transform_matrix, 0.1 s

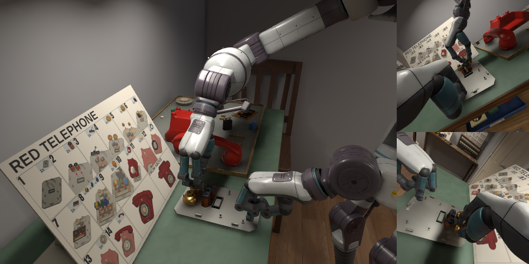R 711 -69 51, 3 3 -100, 76 65 4, 6, tips 20 42 153, 34 67 154, 8 70 154. L 624 79 24, 20 -18 -96, -75 60 -27, 0, tips 30 -54 100, 25 -62 154, 8 -54 93. Base. Camera 924 523 503, -31 -84 -44, -94 34 1
right matrix: -0.654 0.756 0.029 0.711 0.756 0.654 0.029 -0.069 0.003 0.041 -0.999 0.051; gripper: 0.006; thumb: 0.020 0.042 0.153; index: 0.034 0.067 0.154; middle: 0.008 0.070 0.154
left matrix: -0.628 -0.752 0.203 0.624 -0.778 0.603 -0.175 0.079 0.010 -0.268 -0.963 0.024; gripper: 0.000; thumb: 0.030 -0.054 0.100; index: 0.025 -0.062 0.154; middle: 0.008 -0.054 0.093
base: 0.000 0.000 0.000

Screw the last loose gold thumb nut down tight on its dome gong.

right matrix: -0.375 0.926 0.040 0.712 0.927 0.374 0.012 -0.067 -0.004 0.041 -0.999 0.049; gripper: 0.000; thumb: 0.022 0.053 0.150; index: 0.033 0.063 0.153; middle: 0.008 0.066 0.152
left matrix: -0.627 -0.754 0.197 0.624 -0.779 0.604 -0.167 0.080 0.007 -0.258 -0.966 0.016; thumb: 0.030 -0.055 0.100; index: 0.024 -0.070 0.155
